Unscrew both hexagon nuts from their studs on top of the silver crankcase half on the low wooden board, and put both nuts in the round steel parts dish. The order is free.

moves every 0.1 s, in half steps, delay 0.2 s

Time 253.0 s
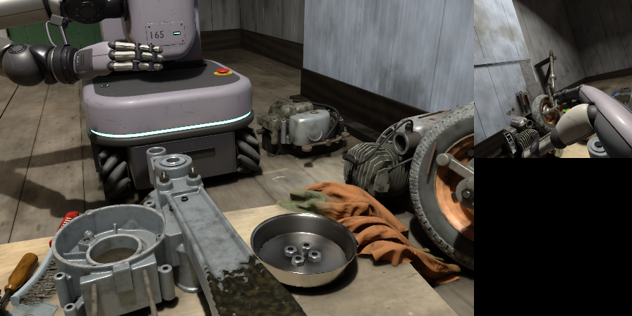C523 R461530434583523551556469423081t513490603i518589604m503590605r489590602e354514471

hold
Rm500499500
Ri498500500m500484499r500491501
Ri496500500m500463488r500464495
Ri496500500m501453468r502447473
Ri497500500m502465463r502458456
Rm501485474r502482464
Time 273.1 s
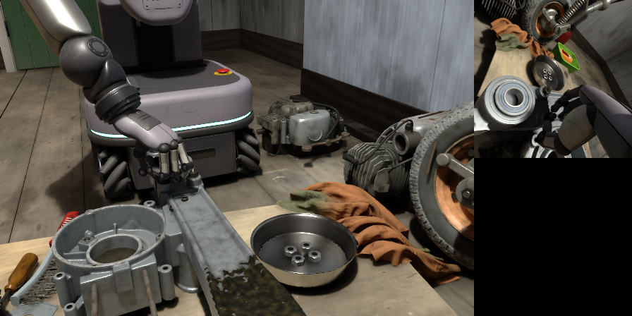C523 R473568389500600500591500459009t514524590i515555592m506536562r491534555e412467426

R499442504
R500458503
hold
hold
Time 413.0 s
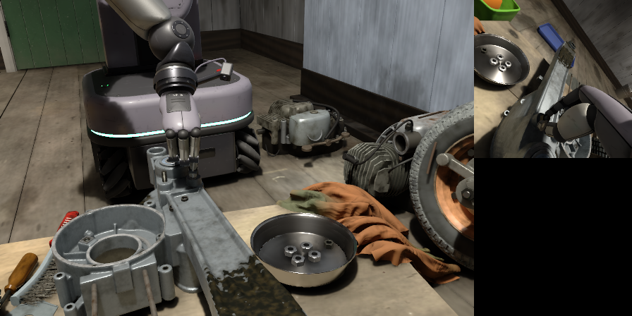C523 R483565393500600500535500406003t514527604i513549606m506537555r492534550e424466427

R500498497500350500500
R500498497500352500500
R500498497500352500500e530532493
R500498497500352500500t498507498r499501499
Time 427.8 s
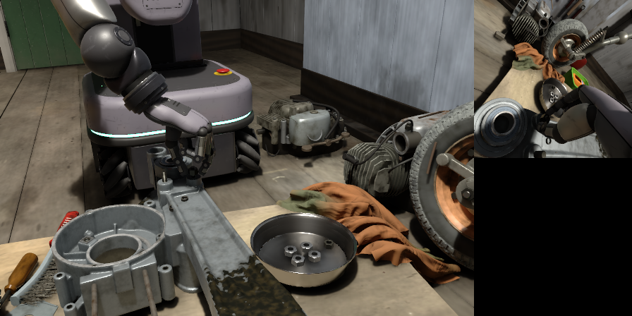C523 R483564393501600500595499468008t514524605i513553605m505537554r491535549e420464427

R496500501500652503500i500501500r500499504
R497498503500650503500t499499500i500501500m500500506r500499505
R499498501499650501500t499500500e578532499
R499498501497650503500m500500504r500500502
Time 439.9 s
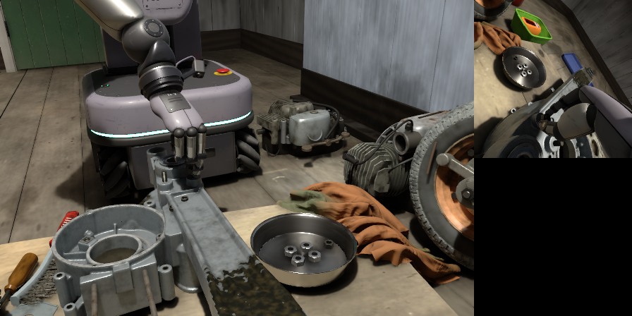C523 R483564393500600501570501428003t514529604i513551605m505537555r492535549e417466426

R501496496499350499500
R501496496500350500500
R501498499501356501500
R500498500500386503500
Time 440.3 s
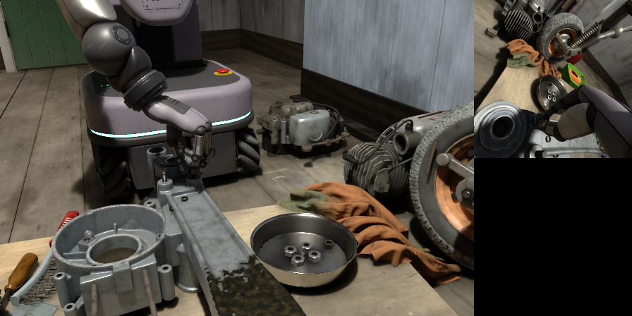C523 R483564393501600500600499502003t514528605i514550605m505537555r492535549e427466427

R499498501500430503500t498506498i500496498
R499498501500506500500t499502500i500498500e500492503
R499498501500572500500t500498500i501500500e472454505
R497496500500622500500t500497500i500501500
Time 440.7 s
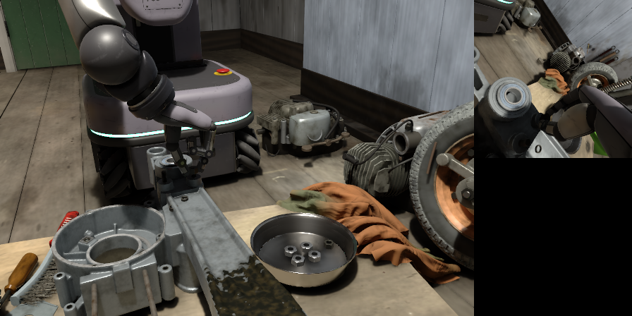C523 R483564393500600500588500547003t513528605i513551605m505537555r492535549e433473426

R499498501500642500500t501496500i500503500
R499498501500650500500
R497500503500652500500i500501500
R496498504500652503500
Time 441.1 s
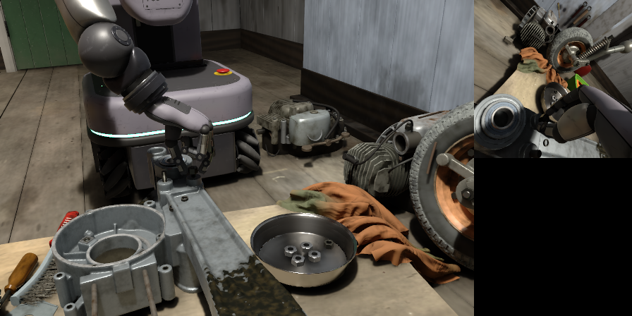C523 R483564393501600500598499478009t514524605i513553605m505537555r492535549e424464427

R494498503500652503500
R494494500500650503500t499500500i499501500m500500504r500499503
R496496499499650501500r500499505
R497496500499650501500e578534497
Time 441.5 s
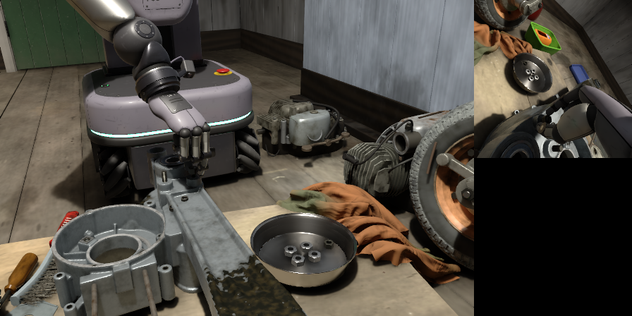C523 R483564393500600501549501413009t514523605i513554605m505537556r492534549e416470426

R500498500497652503500m500500502r500500504
R500498500497652503500m500500502
R501498501499652501500
R500498503499652501500m500500502
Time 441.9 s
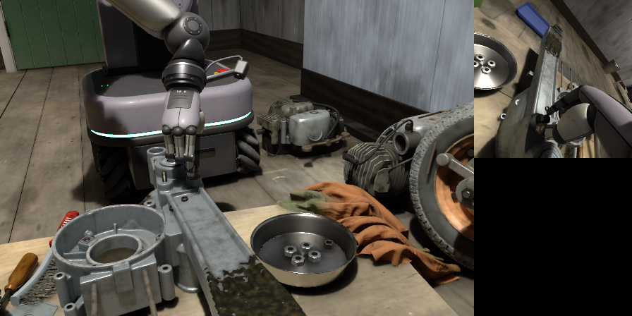C523 R483564393501600501469501405010t513523605i513555605m505536559r492534555e429475425

R500498503500644503500m500500502
R499500504500604503500
R500498503501558501500m500500501
R500498503500522500500
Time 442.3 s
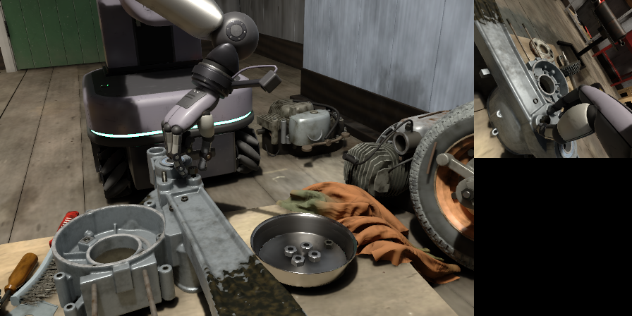C523 R483564393500600500411500455010t513523605i513555605m505536561r492534555e442484428

R500498500
hold
hold
hold
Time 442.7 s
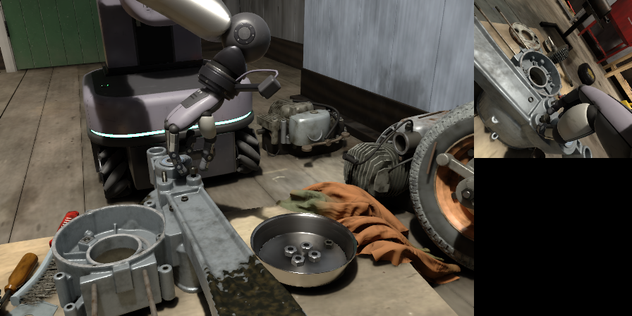C523 R483564393500600500407500463010t513523605i513555605m506536562r492534555e443485428

hold
hold
hold
Re527468510
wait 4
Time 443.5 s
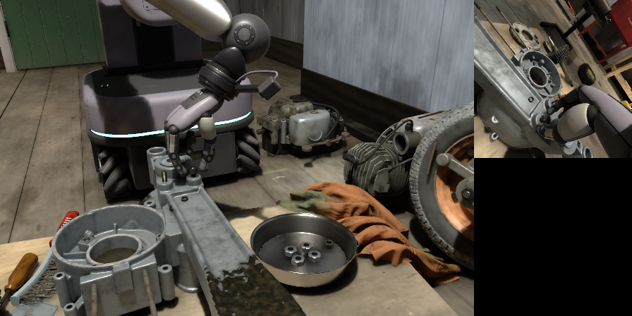C523 R483564393500600500407500463010t513523605i513555605m506536562r492534555e446482430

hold
R500498500500508500500t499505500i500496500
R500498500500516500500t499506500i500494500
R500498503500514500500t499503499i500498499
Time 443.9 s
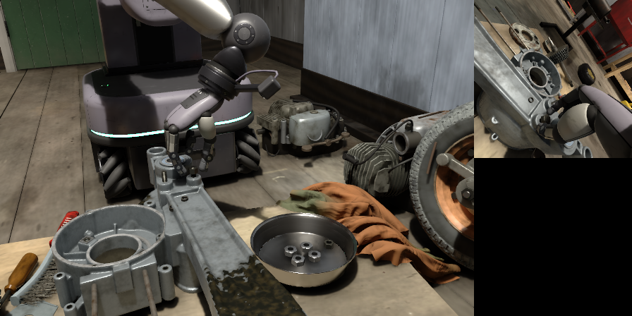C523 R483564393500600500407500464008t513524605i513554606m506536562r492534555e447481430

R500498503500498500500t500507498i501494498m500500499r500500499
R497498503500454500500t501508497i501493497m500500497r500500497
R499498501500408500500i501493498
R497496500500372500500m500500497
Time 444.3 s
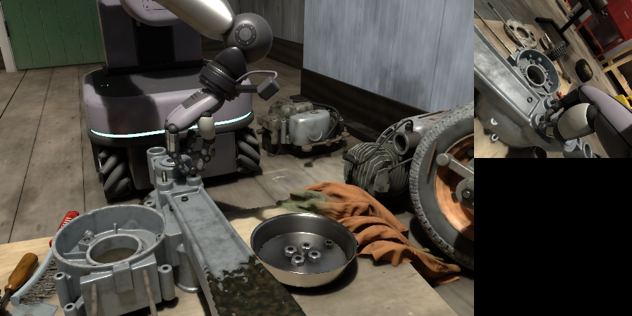C523 R483564393500600500407500464003t513528604i513550605m506536561r492534554e447481430

R499496501500356500500m500500497r500500498
R499496501500352500500i501495499r500500498
R499498501500350500500t500508498m500500497r500500498
R497498500500350500500
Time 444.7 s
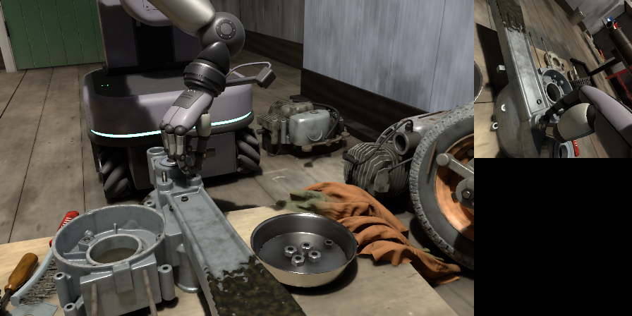C523 R483564393500600500454500411003t513527604i513549605m506537557r492534551e437471428

R497498500500350500500r500501498
R499498499500350500500
R499498499500350500500
R499498499500350500500
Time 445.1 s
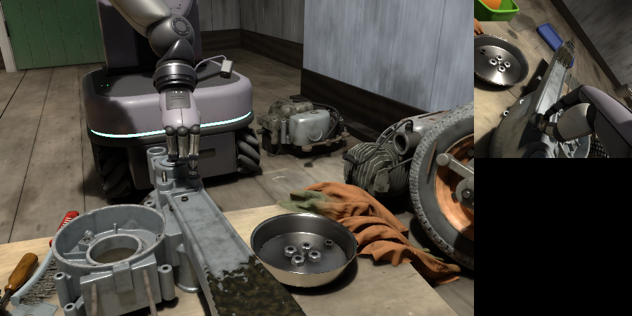C523 R483564393500600500534500406003t514528604i514550605m506537555r492535549e424465427

R500496497499348499500
R500498497500348500500
R500498497500350500500e531532492
R500498497500350500500
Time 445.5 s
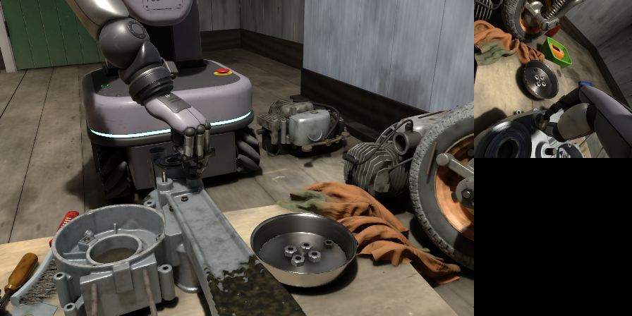C523 R483563393500600500592500462003t514528604i513550605m506537555r492535549e420464427

R500498497500356500500
R501498499500386500500
R500498500t499505499i501495499m500501499
R500498500500506500500t499501500i500498500m500500499
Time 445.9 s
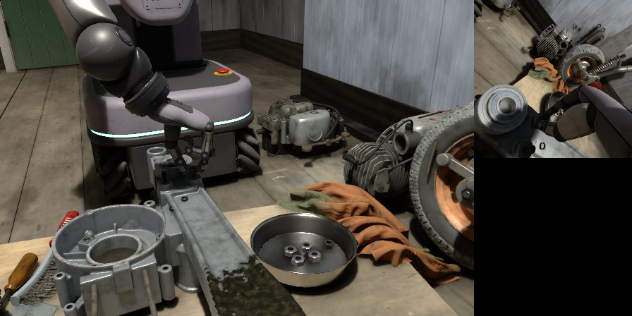C523 R483564393500600500592500538002t514529604i513551605m506537555r492535549e428472426

R499498501500574500500t500498500i500500499m500499500
R499498501500622500500t500497500i500501500m500499501
R499498501500644500500t500497500i500502500
R499496501500650500500i500502500
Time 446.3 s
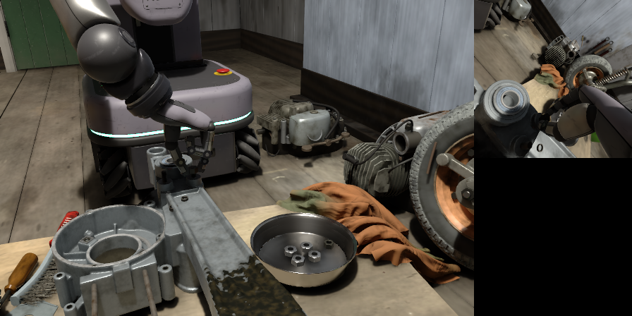C523 R483564393500600500598500519005t514527604i513552605m506536555r492535549e425469426

R497498503500652500500e473472507
R497498503499652501500t501499500e487494501
R494498503500652503500
R494500503500650503500
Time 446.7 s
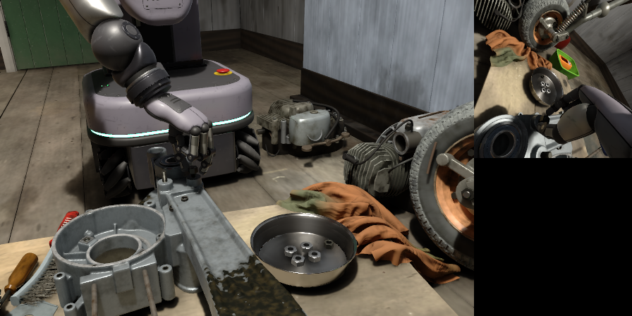C523 R483563393501600500580499440008t514524605i513554605m506536555r492535549e420463427

R496498501500650503500t499500500m500500502r500499502
R499498501499650501500m500499503r500499504e576530501
R500498500499652501500i499501500m500499503r500499505
R500498500499652501500m500500502r500500504
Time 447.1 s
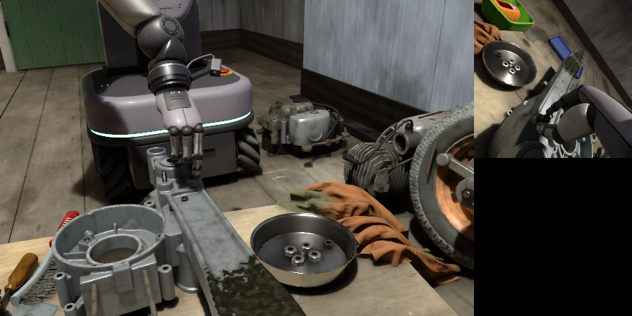C523 R483563393501600501510501401009t513524605i513554605m506536557r492534551e427466427

R500498503500652503500m500500502
R500498503500650503500r500500502
R500498503500642503500m500500502r500500501
R500500506501604501500
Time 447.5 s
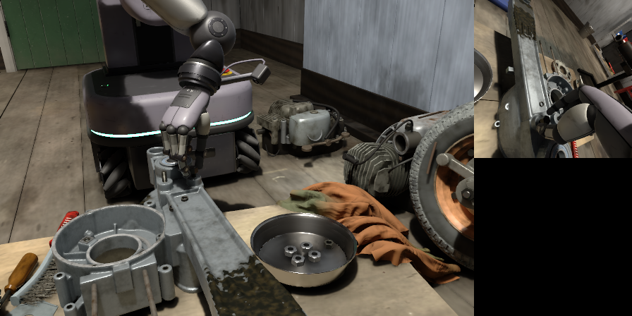C523 R483563393501600500433500426009t513524605i513555606m506535559r492534555e440474428

hold
R500498503500522500500m499501501
R500498500
Rm500501501
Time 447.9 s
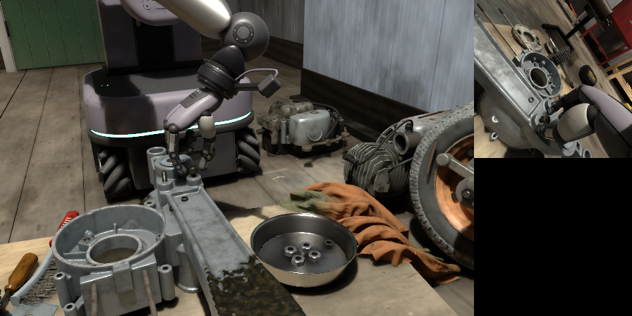C523 R483564393500600501407500463009t513524605i513555606m506535561r492534555e446481429

Rm500501501
R500498500500500500500
Rt500505500i501495500
R500498500500506500500i501494500
R500498500500510500500t500505500
R500500500500508500500t500504499i500496499
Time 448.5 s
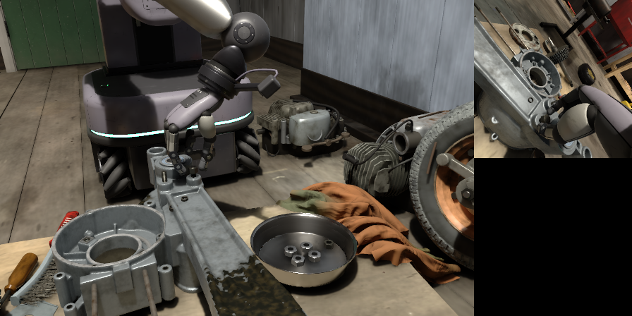C523 R483563393500600500407500463006t513526605i513553606m505537562r492534555e446481430

R499500501500494500500t500507497i501493497m500500497r500500498
R499498501499452501500
R499498501499408501500t500508498i501492498r500500497
R499496501500374500500t501509498m500500497
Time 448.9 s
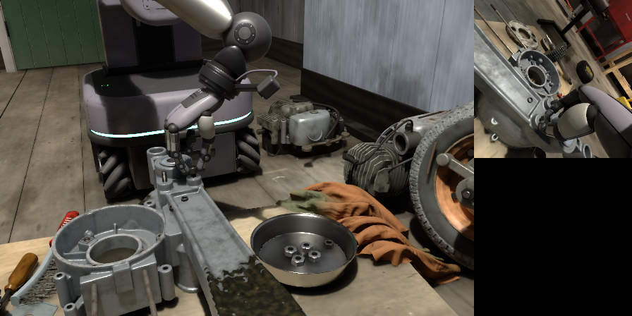C523 R483564393500600500406500465003t513528604i513550605m505537561r492534554e446481429

R497498503500358500500i501493498r500500498
R497498503500352500500m500500497r500500498
R499498501500352500500
R499498501500350500500t499509498i501494498m500500498r500500498
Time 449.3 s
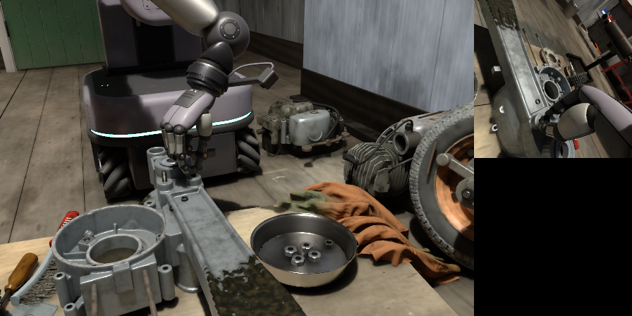C523 R483563393500600500447500415003t514527605i513549605m505537557r492534552e437471428

R497498500500350500500e408472495
R497498500500350500500
R499498499500352500500m500500499r500501499
R500498497500352500500
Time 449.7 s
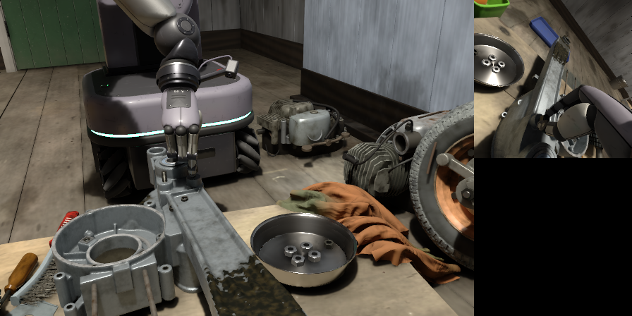C523 R483563393500600500526500403003t514528605i513550605m505537555r492534549e423465427

R499498496500352500500
R499498496500350500500
R499498496500350500500e537528495
R500498497500350500500
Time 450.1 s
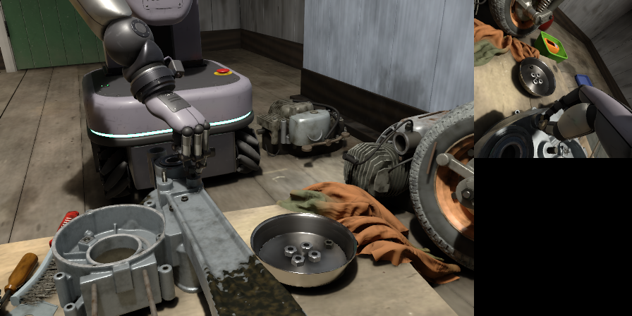C523 R483563393500600500588500453003t514528605i513550605m505537555r492535549e421463427

R500498497500356500500
R501498499500386500500
R500498500t499506498i501494498
R500498500499506501500t499502499i500498499
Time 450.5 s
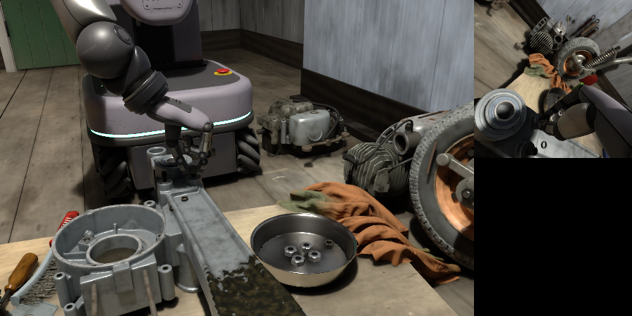C523 R483563393500600501595500531003t514528605i513550605m505537555r492535549e428472426

R500498500497574500500t500499500i500501500
R500498500499622499500t500497500i500502500
R499498501499644499500t500496500i500503500
R497498503501650499500t500496500
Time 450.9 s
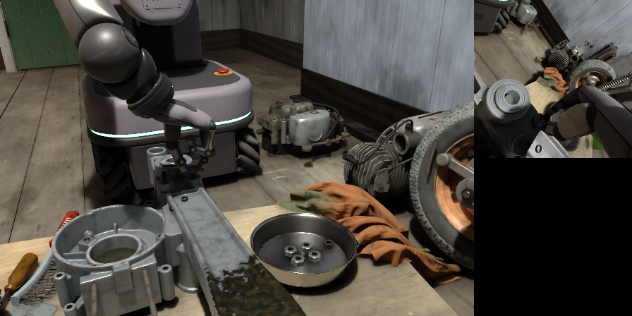C523 R483563393500600500596500528004t514527605i513552605m505537554r492535549e426469426

R497498503501652501500
R496498501501652501500e480500500
R496498501500652503500m500500504r500499503
R496498501500650503500t499500500r500499505
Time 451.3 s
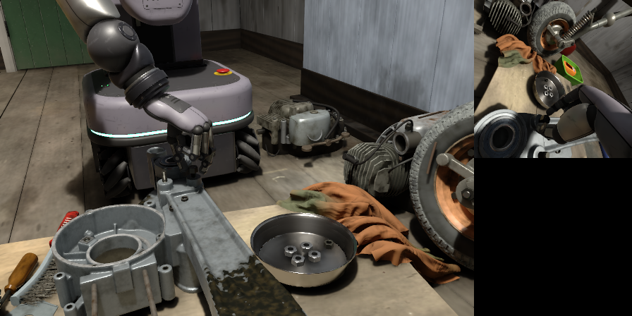C523 R483563393501600501586500449010t514523605i513554605m505537554r492535549e420463427

R497498503500650503500t499501500m500500503
R499498501497650503500m500500502r500500504
R499498501497652503500m500500502
R499498501497652503500
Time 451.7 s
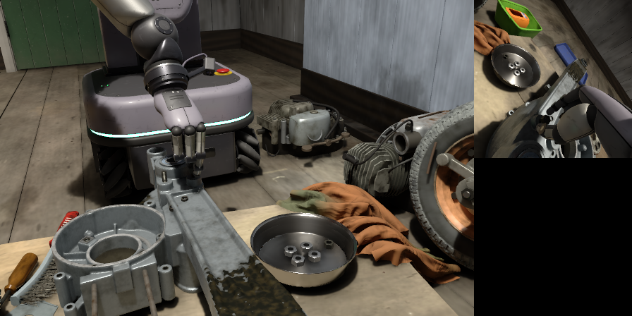C523 R483563393501600501520501402010t513523605i513555605m505537558r492534553e427466427

R500498503499652501500m500500502
R500498503499650501500m500500502
R500498503501642501500
R500500503501604501500m500500502
